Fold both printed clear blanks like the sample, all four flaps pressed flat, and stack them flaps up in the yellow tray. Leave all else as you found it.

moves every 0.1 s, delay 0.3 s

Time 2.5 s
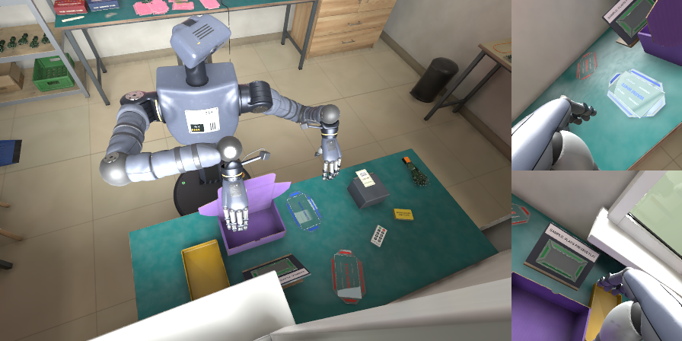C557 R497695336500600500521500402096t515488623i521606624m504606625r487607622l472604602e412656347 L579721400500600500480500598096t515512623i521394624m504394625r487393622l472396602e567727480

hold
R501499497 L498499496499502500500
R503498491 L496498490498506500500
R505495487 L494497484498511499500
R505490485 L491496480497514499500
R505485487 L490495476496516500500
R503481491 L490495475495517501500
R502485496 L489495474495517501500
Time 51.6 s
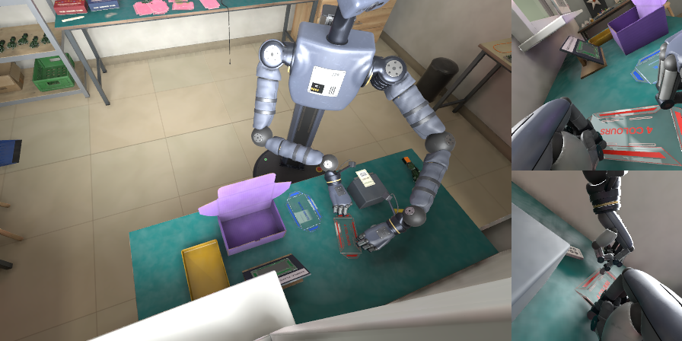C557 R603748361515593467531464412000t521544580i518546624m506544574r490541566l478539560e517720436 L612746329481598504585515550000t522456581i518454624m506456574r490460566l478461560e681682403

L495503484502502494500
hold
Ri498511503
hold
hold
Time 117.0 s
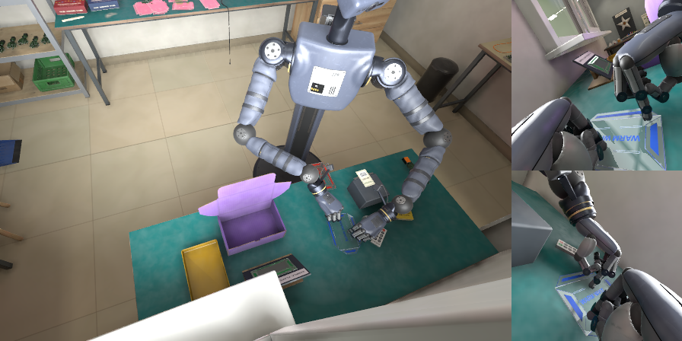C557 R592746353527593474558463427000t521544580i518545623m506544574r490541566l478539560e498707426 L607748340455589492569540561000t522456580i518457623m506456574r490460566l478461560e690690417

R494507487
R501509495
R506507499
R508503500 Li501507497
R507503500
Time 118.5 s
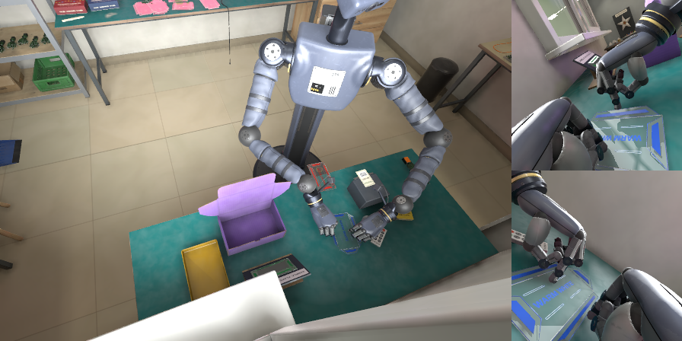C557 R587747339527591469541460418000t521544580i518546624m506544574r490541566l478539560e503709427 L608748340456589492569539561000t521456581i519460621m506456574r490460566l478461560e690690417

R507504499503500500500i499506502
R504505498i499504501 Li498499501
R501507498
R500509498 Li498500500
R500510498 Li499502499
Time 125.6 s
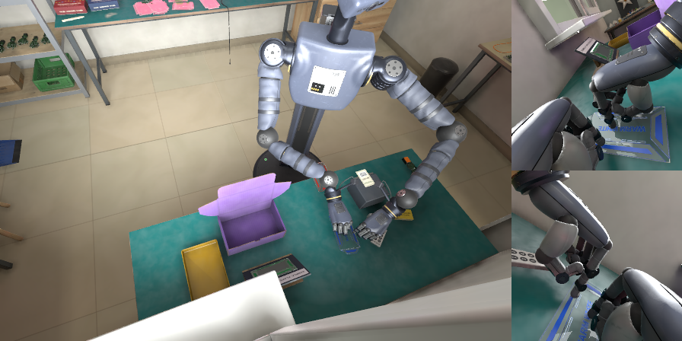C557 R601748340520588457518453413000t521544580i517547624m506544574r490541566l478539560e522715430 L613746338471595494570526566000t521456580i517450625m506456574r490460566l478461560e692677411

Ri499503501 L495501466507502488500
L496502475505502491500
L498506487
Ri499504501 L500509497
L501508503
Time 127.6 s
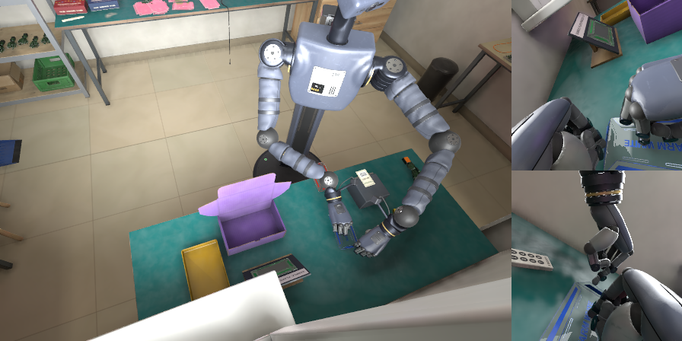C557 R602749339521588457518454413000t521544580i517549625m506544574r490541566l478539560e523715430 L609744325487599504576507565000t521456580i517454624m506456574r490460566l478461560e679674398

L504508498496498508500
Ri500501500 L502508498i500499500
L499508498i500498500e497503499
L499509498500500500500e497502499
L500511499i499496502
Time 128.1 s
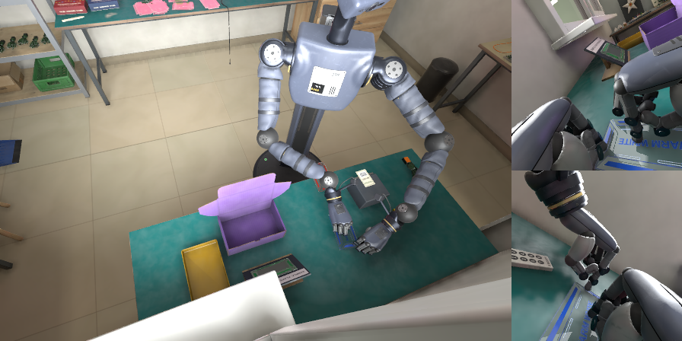C557 R602749339520588457518454413000t521544580i517549625m506544574r490541566l478539560e523715430 L610747327464593490568534565000t521456580i518457623m506456574r490460566l478461560e685686408

L501513500i499496502
hold
Li499496501
hold
hold
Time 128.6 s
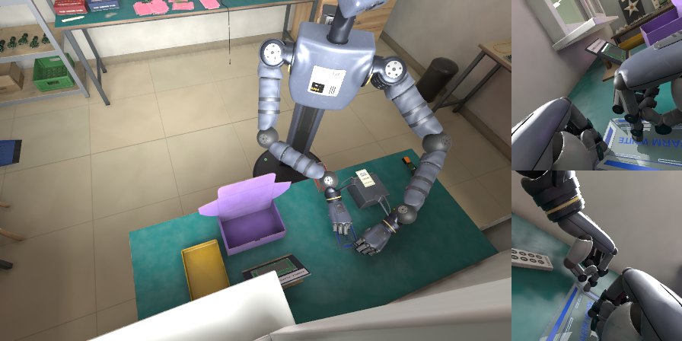C557 R602749340520588457518454413000t521544580i517549625m506544574r490541566l478539560e523715430 L609748326463592488567535565000t521456580i518459622m506456574r490460566l478461560e684687408

L501508500
L501503500
R498508499 L500497499
R497504500e495497495 L500491498
R492504502i499502500e487495494 L500484499i500499501
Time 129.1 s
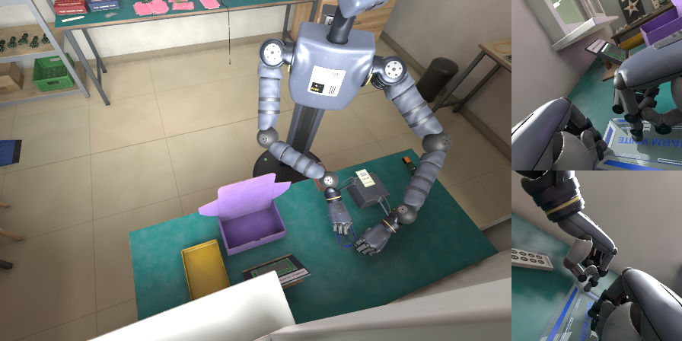C557 R602749339520588457518453413000t521544580i517549625m506544574r490541566l478539560e523715430 L609748326463592489568535565000t521456580i518457622m506456574r490460566l478461560e684687408

R484504506e481498499 L500481501i500498502
R476504511i499503500e475502506 L503480506
R470504514i499503500e470505511 L507481511499500499500i499499501
R466504516i499504500e466505514 L511480515499499499500
R463504518 L511479517499499499500
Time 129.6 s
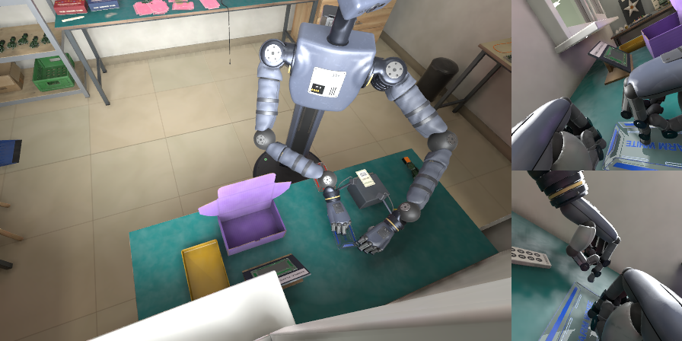C557 R599749340520588458518454413000t521544580i517548625m506544574r490541566l478539560e518714428 L610742326464593489568534565000t521456580i518454624m506456574r490460566l478461560e687682408

R462504520 L512478517
R463504522i499503500 L511479517499500499500
R466504525i499503500 L511479517
R468504528 L512478517500499499500
R472503532 L512478517500499499500
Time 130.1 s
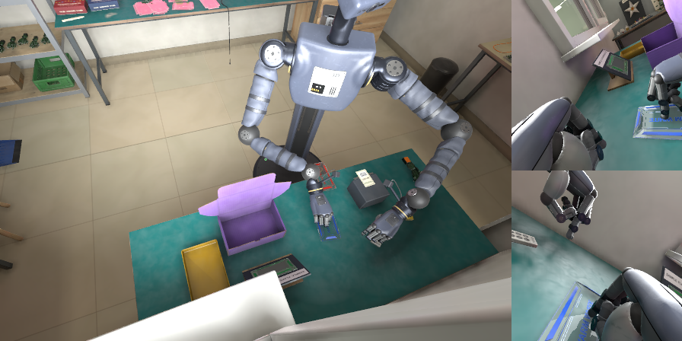C557 R582749349520588458518454413000t521544580i517550625m506544574r490541566l478539560e500716436 L615731334465593487567534565000t521456580i517454624m506456574r490460566l478461560e696672414

R475503534 L512478517499499499500
R478503536 L512478517
R480503537 L512478517499500499500
R481503538 L511478517499500499500
R482503538e478496530 L511478517499499499500
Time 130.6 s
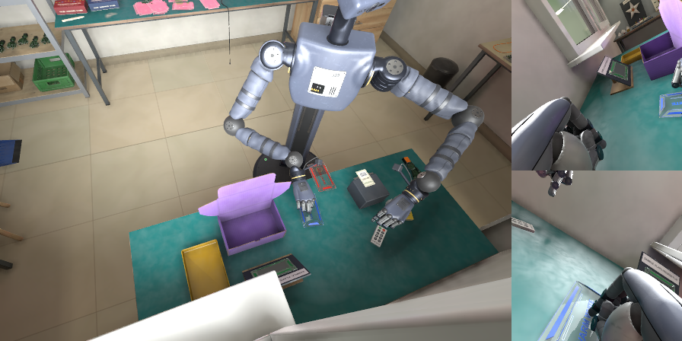C557 R567749364520588458518454413000t521544580i517551626m506544574r490541566l478539560e484717450 L622719343467593485567534566000t521456580i517454624m506456574r490460566l478461560e705664423

R484503535i500501500e480494526 L511478517
R486503530 L512478517499499499500
R489503523i500500499 L512478517
R492502516 L512478517
R496496509 L511478517499500499500
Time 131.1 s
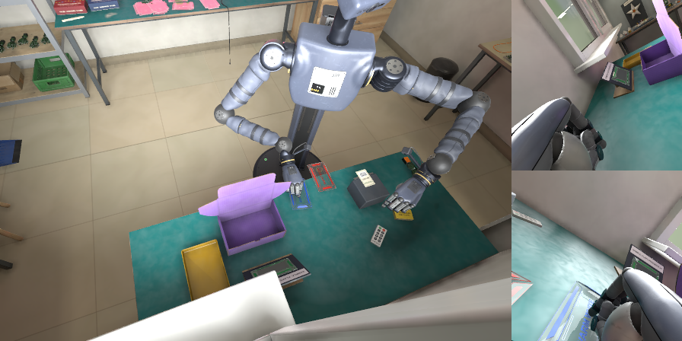C557 R557749383520588458517454413000t521544580i517551626m506544574r490541566l478539560e473716465 L628707352469593483567534566000t521456580i517454624m506456574r490460566l478461560e711657435

R497491504501499501500 L511479517
R495488504502493502500i499502500 L512478517499499499500
R490489506504488503500i500501500 L512478517
R487489507505485503500i500501500 L511478517500499499500e504496524
R487490507505483504500i500501500 L511478517e502499523
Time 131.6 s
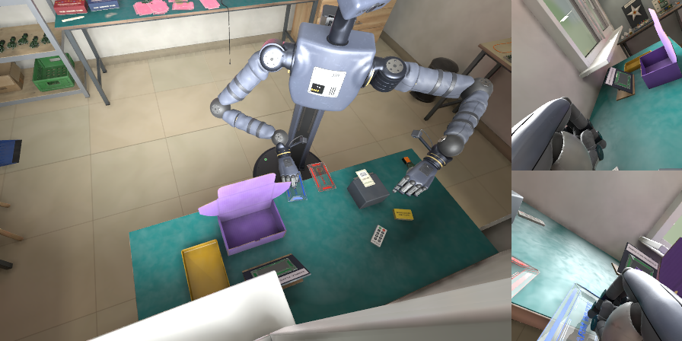C557 R554747390520589458518455413000t521544580i517548624m506544574r490541566l478539560e468714471 L635695361471594481567535566000t521456580i517454624m506456574r490460566l478461560e715652448

R487490507505483504500i500501500 L512478517499499499500
R487489507505483504500i500501500 L512479517
R488489508504483505500i500501500 L512478517499500499500
R488490508504483505500i500501500 L512478517499500499500
R488490508504483505500 L512478517499499499500
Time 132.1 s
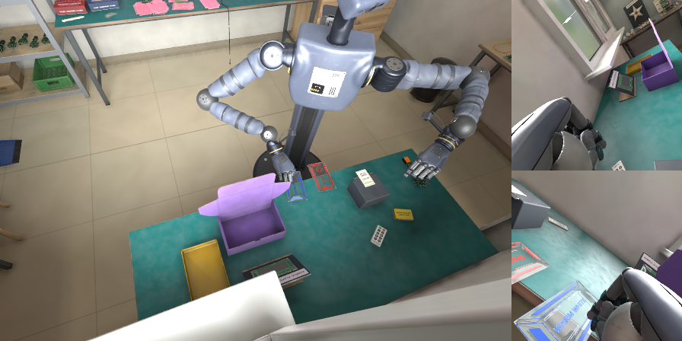C557 R548741394523593472544464418000t521544580i518546624m506544574r490541566l478539560e455696466 L641683371473594479566534567000t521456580i517454624m506456574r490460566l478461560e716650462

R487489507504484505500i500501500 L512478517500499499500
R488490508503484506500 L511479516500500499500
R488490508503484506500e494462490 L510481515499500499500
R489490507503484506500i500501500 L508485512
R489491506502486505500 L506490508
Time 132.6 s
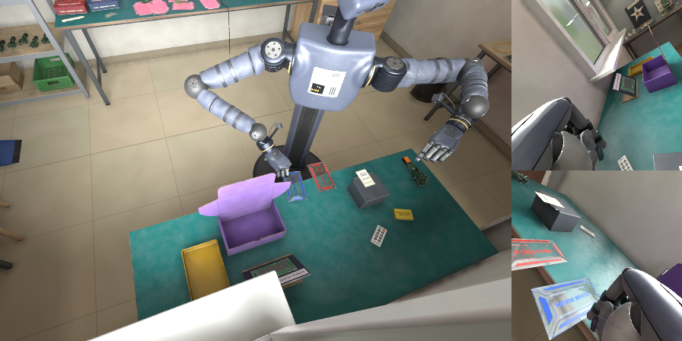C557 R541736399521597485570475434000t521543580i518545623m506544574r490541566l478539560e447676461 L648671380475594476566535567000t521456580i517454624m506456574r490460566l478461560e716649474

R492493505502489504500 L503494504
R494495504501491503500
L500500500
hold
hold
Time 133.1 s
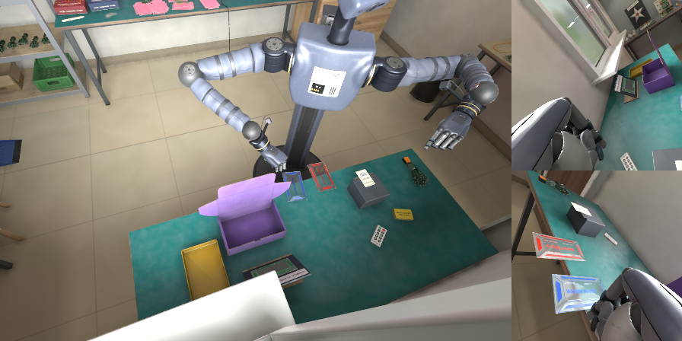C557 R535731403514599493587485454000t521543580i518545623m506544574r490541566l478539560e445661458 L652664385476594475566535567000t521456580i517454624m506456574r490460566l478461560e715650480

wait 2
R500499501
R500499502
hold
R500500501
hold
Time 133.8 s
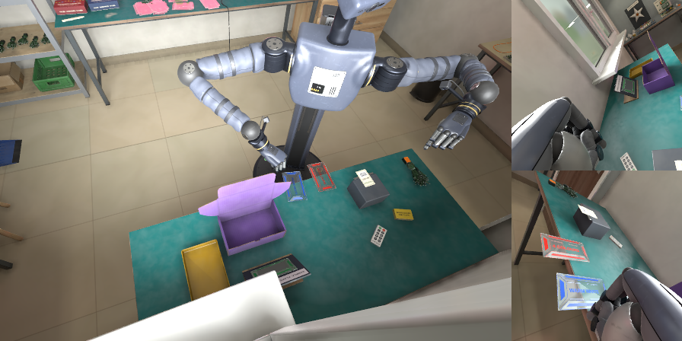C557 R534730404513599494589486457000t521543580i518545623m506544574r490541566l478539560e445660458 L652664385476594475566535567000t521456580i517454624m506456574r490460566l478461560e715650480

hold
L492507499501503500500
L483515497501508501500
R503502498500502499500 L475522496502512502500
R506504495500504497500 L471526495503514502500
R509505493499505495500 L467529494503516502500
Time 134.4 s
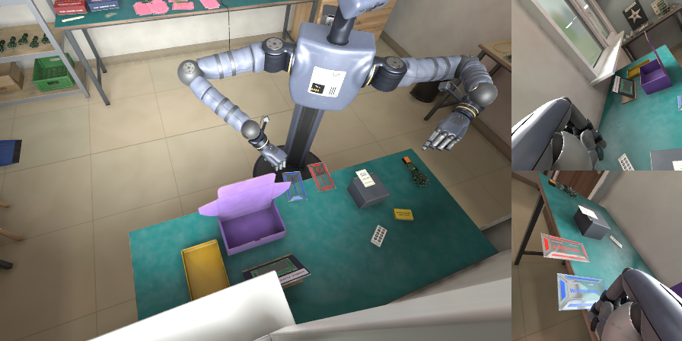C557 R534730404513599494589486457000t521543580i518545623m506544574r490541566l478539560e444660459 L650666385475594477568534565000t521456580i517454624m506456574r490460566l478461560e715649479

R510506492499507494500 L464531494503517502500
R511507492499508494500 L463532494503516502500
R511507491498509494500 L462533494503515502500
R512507491497509493500 L461533495502514501500
R512508492497509493500 L461533495502512501500
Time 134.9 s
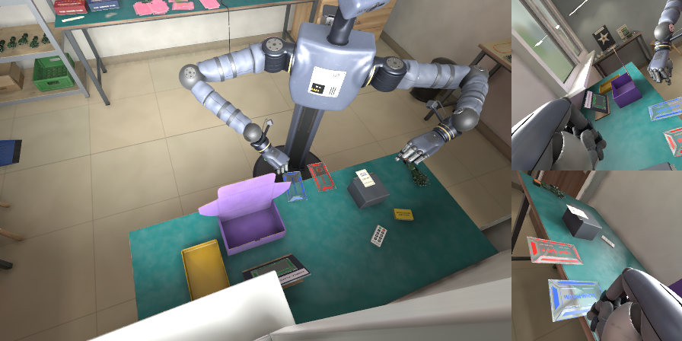C557 R539733401519598492584479450000t521543580i518545623m506544574r490541566l478539560e445663457 L632681383467594491582534545000t521456580i517454624m506456574r490460566l478461560e716650462

R513508492497509494500 L461533495502511501500
R513508491497509494500 L461533494502510501500
R512508491497509494500 L461533494502509500500
R512509491497509494500 L462533495501509500500e476515457
R512510492496509494500 L461533495501508501500e475513460
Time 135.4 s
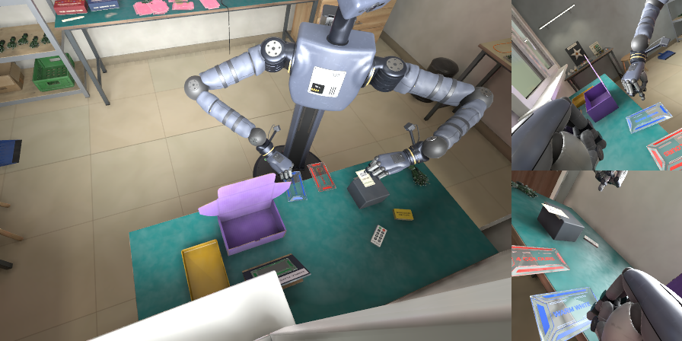C557 R546737396529594483571467438000t521543580i518545623m506544574r490541566l478539560e448676458 L611699380464593504590534526000t521456580i517454624m506456574r490460566l478461560e711655436

R512511492496508494500 L461533495501507500500e472518463
R509515494497506496500 L461533495501505500500e469521466
R505517497498504498500 L462533495501504500500e469519470
R502516499499502499500 L462533496
R501512500 L461533496
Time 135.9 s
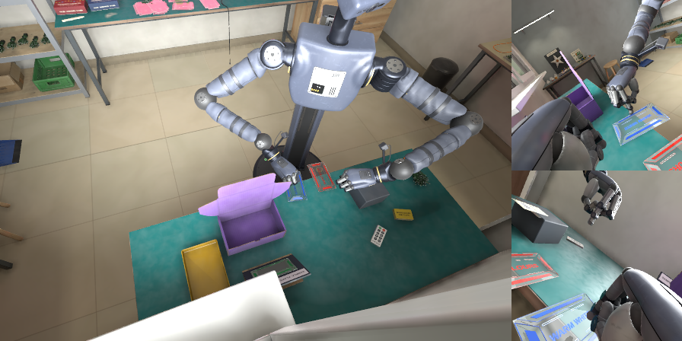C557 R553742391535590473557456430000t521543580i518545623m506544574r490541566l478539560e455695463 L590717378465593512593534513000t521456580i517454624m506456574r490460566l478461560e698664413

R500508500 L462532496
R500506500 L464531496
R500506500 L470526497e471516487
R500507500 L477520497e477512491
Ri499502501 L488517498e487510497
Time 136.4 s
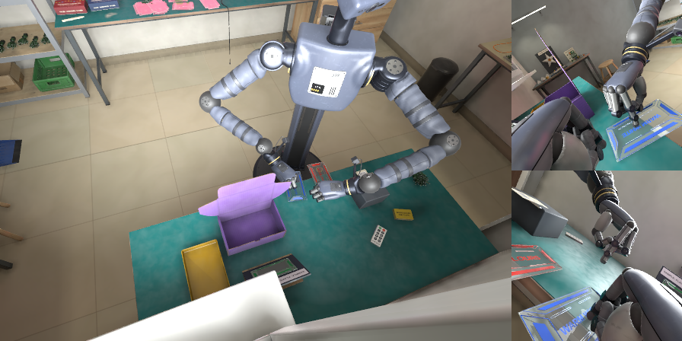C557 R553748390536589471554455429000t521543580i518545623m506544574r490541566l478539560e459702467 L569735375465593514594533510000t521456580i517454624m506456574r490460566l478461560e680675399

L497515498e494510501
Ri499504501 L501513499e497509502
R499507500i499505501 L501510499e498507502
L500507499e498505501
L500506499e499504501
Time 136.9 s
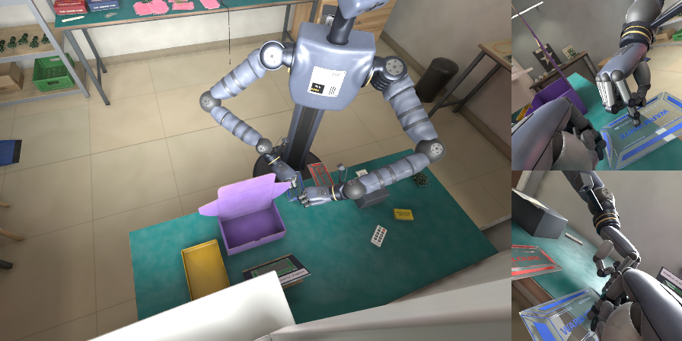C557 R554748390537588470554454430000t521544580i518545624m506544574r490541566l478539560e459702467 L561746375465593514594533511000t521456580i517454624m506456574r490460566l478461560e670682396

Ri499505502 L500506499i500498501e499504501
L500507499e498505501
Ri498506502 L500510500i499497501e498506502
Ri498506502 L501513500i499496501e498506502
Le498505502
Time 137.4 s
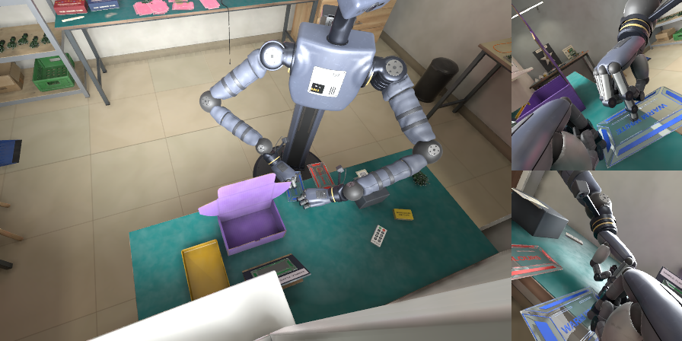C557 R553748390536588470554454430000t521544580i517546624m506544574r490541566l478539560e459702467 L561748375465593513593534511000t521456580i518454624m506456574r490460566l478461560e669685396

L501513500501501499500
Li499497501
hold
L501512500
R500505498 L501508500i499495502
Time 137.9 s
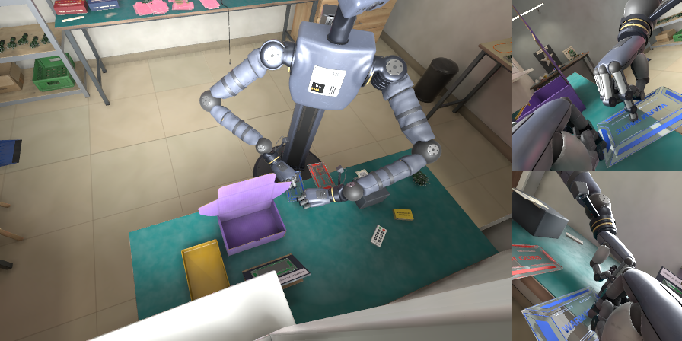C557 R553749391536588470554454430000t521544580i517548625m506544574r490541566l478539560e459702467 L561748375464592513593535510000t521457580i518455624m506456574r490460566l478461560e669686397

R500504498 L501504500
L501504501i499494502
R500503499 L502504502
R499503501i499504501 L503504503
R499502501 L502503503
R500496500 L501497503
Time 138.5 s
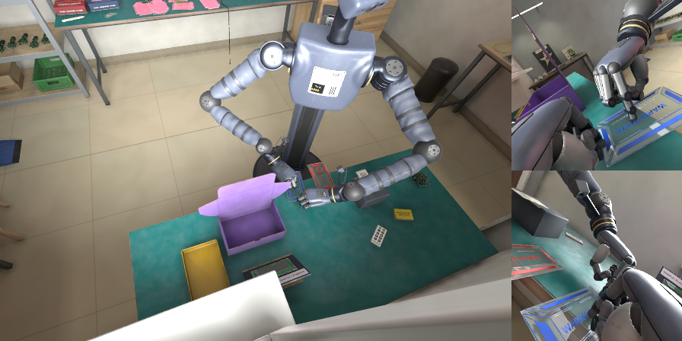C557 R554749390536588471554454430000t521544580i517548625m506544574r490541566l478539560e459702467 L561748375465593514593534510000t521456580i517452625m506456574r490460566l478461560e669685397

R500490500 L503489502
R497489502501497502500i500501500 L514479501i500502499e516482501
R493490505502495503500i500499500 L528472503i501503499
R491491506503494504500i500499500 L537466504i500503499
R491491507503493505500 L541463505500500500500i500502499
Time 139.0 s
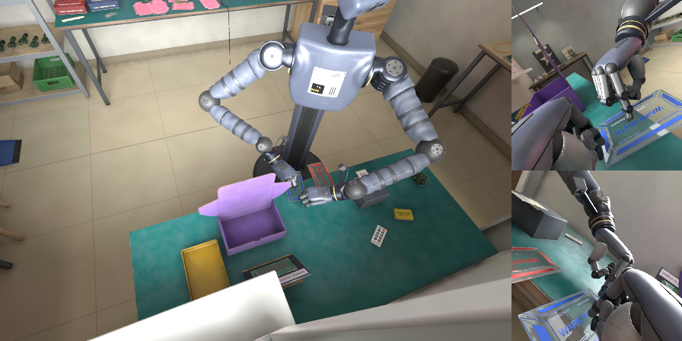C557 R553746391536589471555455429000t521544580i517550625m506544574r490541566l478539560e458701467 L563745376465593514594534510000t521456580i517448626m506456574r490460566l478461560e671684397

R490491507503492505500 L542462504500499500500i500501500
R489491507503492505500 L541463505500498500500i500501500e536475527
R489491507502493505500 L541463505499497500500e534474530
R490491507502493505500 L542463505499495500500
R490491507503493505500 L542462505499493500500
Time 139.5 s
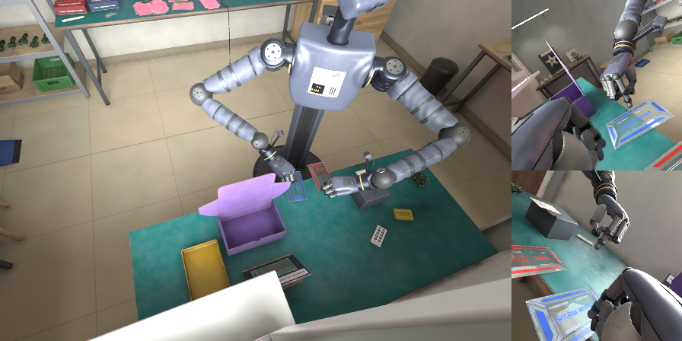C557 R548741395531593480567464435000t521544580i517547624m506544574r490541566l478539560e451687461 L584726378465593513593534511000t521456580i517452625m506456574r490460566l478461560e689672406

R490490507503492505500e495465488 L542462505499491499500i500499500
R489491507502492506500e496465489 L541463505498491499500
R489491506502493506500e497469492 L541463505498490500500
R490491507502493506500 L541463506498489500500i500498501
R491490507502493505500 L541462506498488499500i500498501
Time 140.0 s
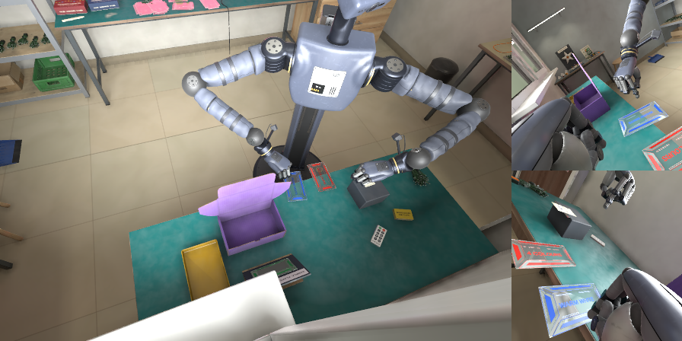C557 R542736399524596488578473444000t521544580i517547624m506544574r490541566l478539560e447670456 L606706380464593505591534522000t521456580i517454624m506456574r490460566l478461560e707659426

R491491507501493505500 L541463506498487498500
R492493506501494505500 L541463505498485498500
R494494505501495504500 L540464505497483498500
R495496504501496503500 L539464505497482498500
L536467505497483498500
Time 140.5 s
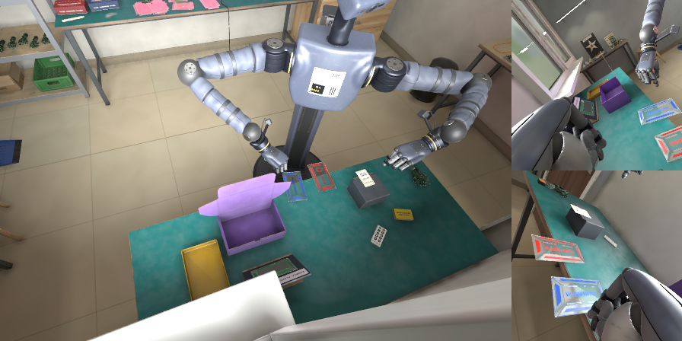C557 R536732402516598492587482454000t521544580i517547624m506544574r490541566l478539560e446656454 L629685383466594493585534541000t521456580i518453624m506456574r490460566l478461560e715651453

R499499501 L532470505497484498500e497502533
L526476503498487498500
L519482502499491499500
L510491501500495499500
hold
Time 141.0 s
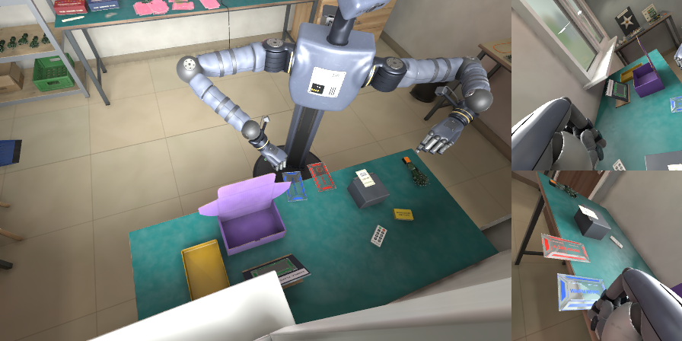C557 R535730404513599494590486458000t521544580i517547624m506544574r490541566l478539560e445653455 L648667385474594477569535563000t521456580i518452625m506456574r490460566l478461560e715650476

hold
hold
hold
B500500499
B500500494
L500500500 B500500486
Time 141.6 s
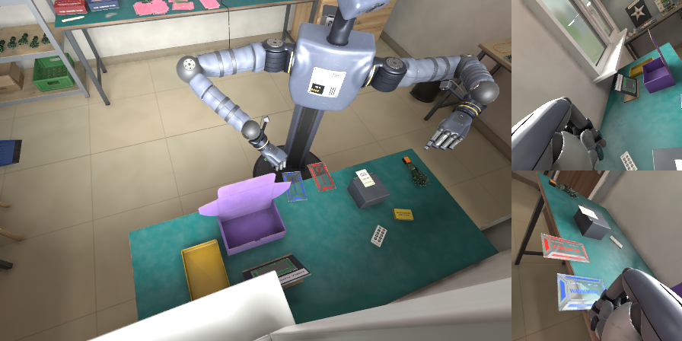C557 R535730404513599494590486458000t521544580i517547624m506544574r490541566l478539560e445653455 L652664385476594476565534568000t521456580i518452625m506456574r490460566l478461560e715650480

B500500477
B500500470
L499500500 B500500463
R499500500 B500500456
L499500500 B500500450
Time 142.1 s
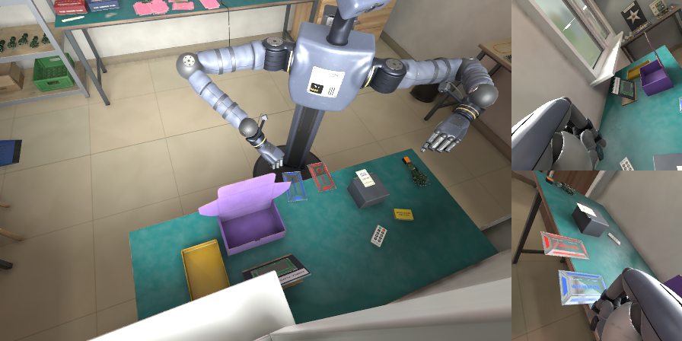C557 R531730406512599493587486453000t521544580i517547624m506544574r490541566l478539560e444653460 L647664382475594477569534564000t521456580i518452625m506456574r490460566l478461560e714650475

B500500444
B500500439
B500500434
R500500501 L499500500 B500500429
B500500425
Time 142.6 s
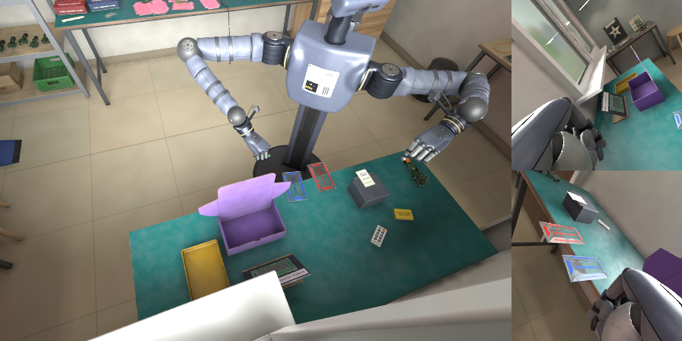C557 R516730417511599491577486438000t521544580i517547624m506544574r490541566l478539560e441653484 L626664372471594482579534551000t521456580i518452625m506456574r490460566l478461560e709650452

B500500422
B500500420
B500500417
B500500416
B500500415
